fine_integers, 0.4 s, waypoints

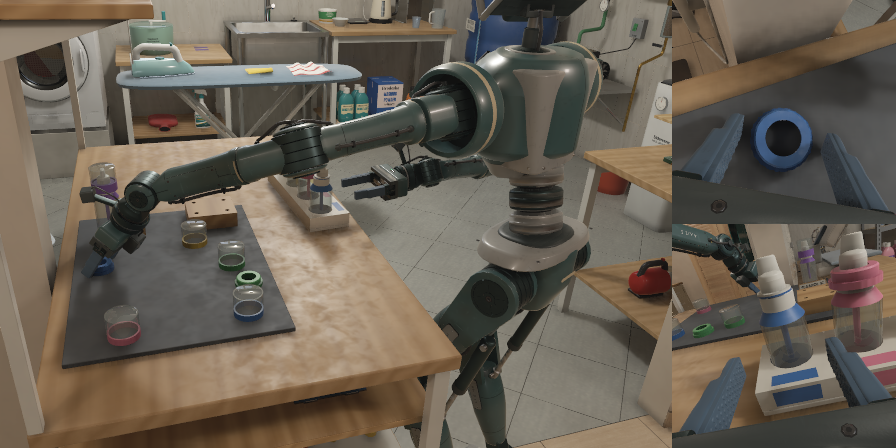R 321 198 81, 37 92 -8, 93 -38 -1, 70. L 464 765 28, 50 30 -81, 52 -86 1, 68. Base. Camera -602 1170 639, 64 -63 -44, -69 -72 3
32087,19832,8145,-15626,-10438,-14298,7025,46439,76544,2796,-27430,-7667,-8842,6844,0,0,0

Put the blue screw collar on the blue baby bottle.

32090,19834,8140,-15627,-10437,-14297,7025,46435,76546,2813,-27433,-7673,-8837,3944,0,-1,1
